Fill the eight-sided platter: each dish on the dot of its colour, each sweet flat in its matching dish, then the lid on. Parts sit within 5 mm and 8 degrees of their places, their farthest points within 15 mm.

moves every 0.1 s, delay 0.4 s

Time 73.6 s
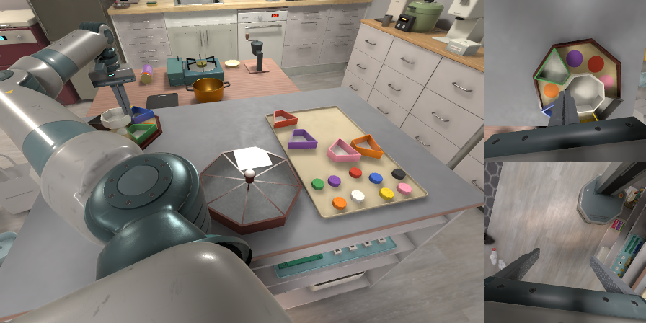C543 R633564189500600500453500588128e593493114 L392616432500600500408500462002e390555348 E562544

L500514501
L500513500
L499512499501500500500
L499510499
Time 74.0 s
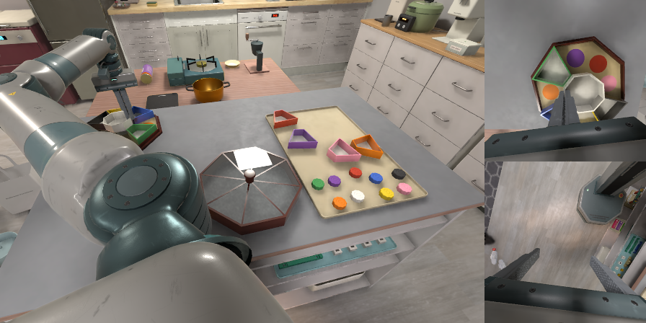C543 R633564189500600500453500588128e593493114 L393621432500600500408500462002e390556348 E562544

L499508499
L500504499
hold
hold
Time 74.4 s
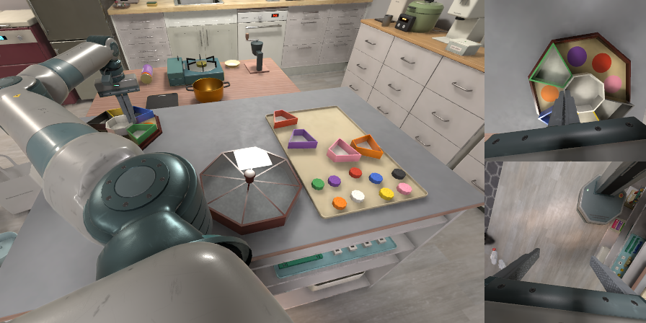C544 R633564189500600500453500588128e593493113 L393626433500600500408500462002e391558348 E562544

hold
L500500499500500500510
hold
hold
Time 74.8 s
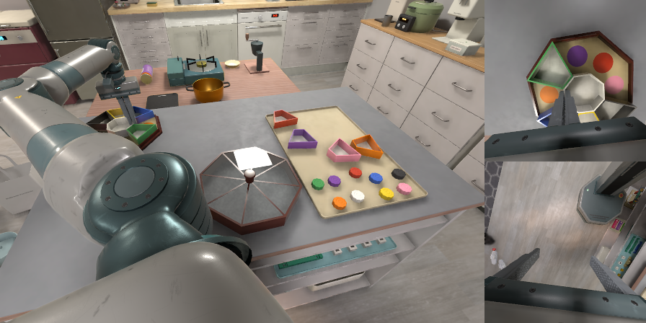C543 R633564189500600500453500588128e593493114 L392627433500600500408500462002e390559348 E562544

hold
L499493498
L499483498
L503472498
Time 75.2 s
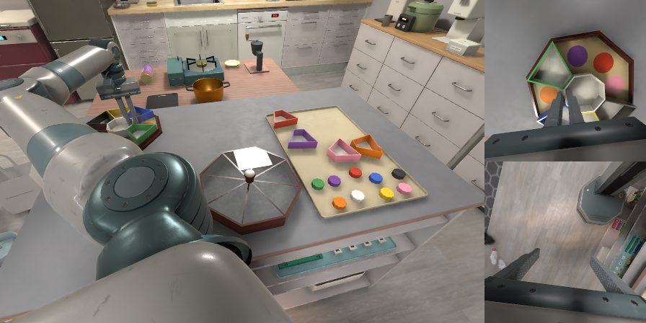C543 R633564189500600500453500588128e593493114 L393628433500600500408500462012e391559348 E562544

L509462498
L523463495
L540472493e500494500
L558483491500501500500e502501502
L573492489500502500500
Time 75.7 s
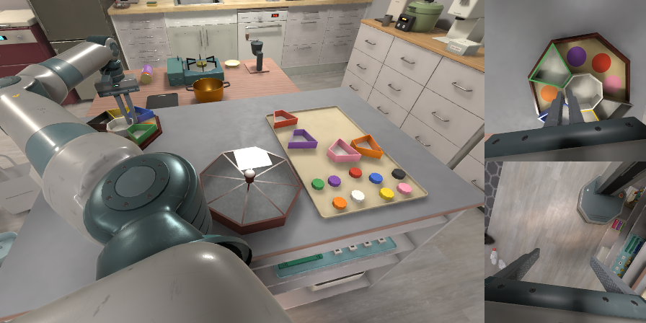C544 R633564189500600500453500588128e593493114 L393624433500600500408500462012e390557348 E562544

L582496488500504499500
L586499486500504499500
L587499486499505499500e516502519
L587499485499505499500e522502526
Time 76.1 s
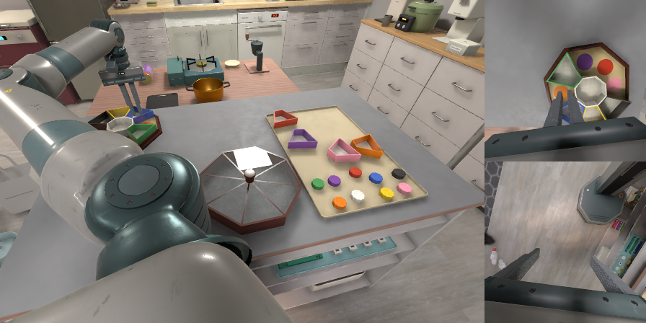C543 R633564189500600500453500588128e593493114 L404614432500600500407500462012e390554348 E562544

L587499486499505499500e526500529
L587499486500505499500e530498531
L587499486500505499500e534497533
L587499486500505499500e539497535
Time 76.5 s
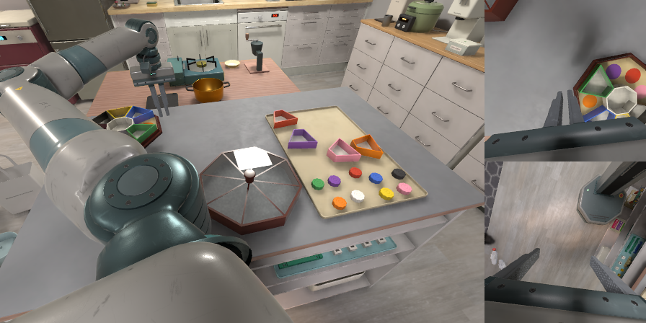C543 R633564189500600500453500588128e593493114 L431613428499600501406500466012e393555352 E562544

L587499486500504499500e544498536
L587499486500504499500e549498537
L587498486500504499500
L587498486500505499500
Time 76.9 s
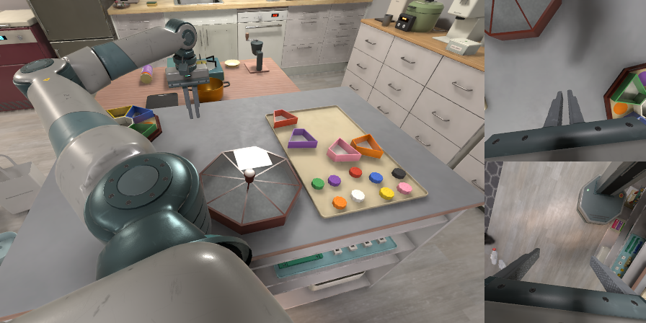C544 R633563189500600500453500588128e593492114 L460613424499600500404500472012e402554362 E562544

L587498486500505499500
L587499486500505500500
L587499486500505500500
L587499486500505499500e573496524
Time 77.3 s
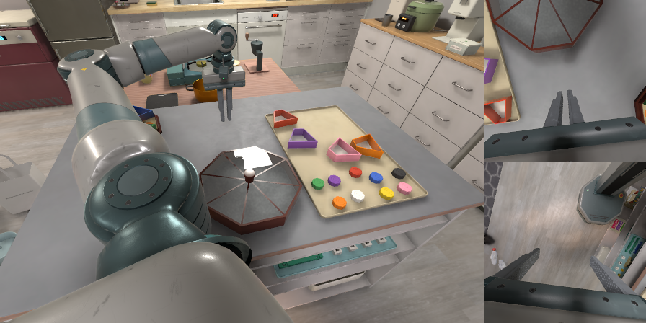C544 R633563189500600500453500588128e593492113 L489613420500600500403500476012e418553374 E562544

L586499486500505499500e576495519
L586499486500504499500e578494515
L586499486500504499500
L586498487501504499500
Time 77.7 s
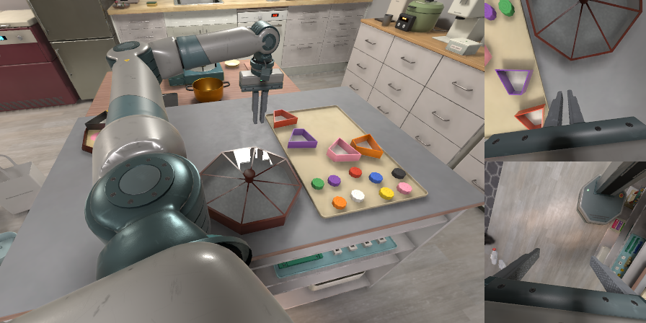C544 R633563188500600500453500588128e593492113 L514613417499600500402499481012e439553385 E562544

L586498487501505499500
L587498487501505499500
L587499486500505500500
L587499486500504500500e589498482
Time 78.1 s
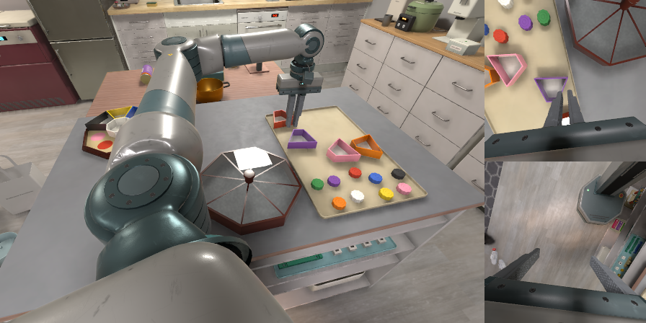C544 R632564188500600500453500588128e593493113 L542614413500600499401499486012e464552391 E562544

L586499486501504499500e589495476
Re502500502 L585498487501503499500
L577501488
L566505490
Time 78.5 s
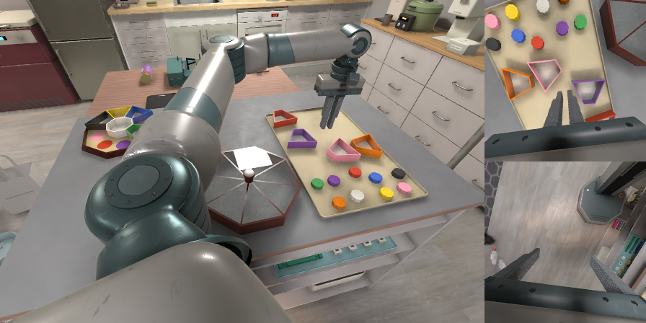C544 R632564188500600500453500588128e592493113 L575613409500600500400500492012e492551390 E562544

L547515493
L529522496
L514521499
L505514500
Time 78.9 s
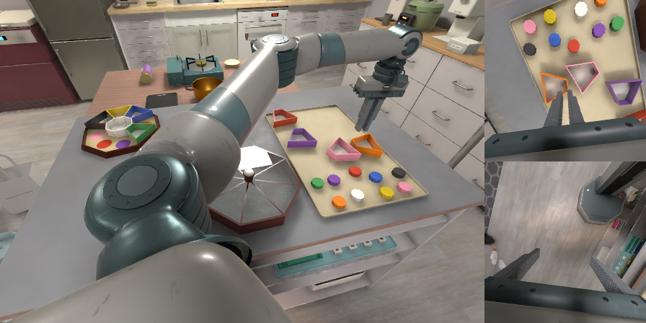C544 R632563188500600500453500588128e592492113 L599613405499600499400499496012e521548382 E562544

hold
hold
hold
hold
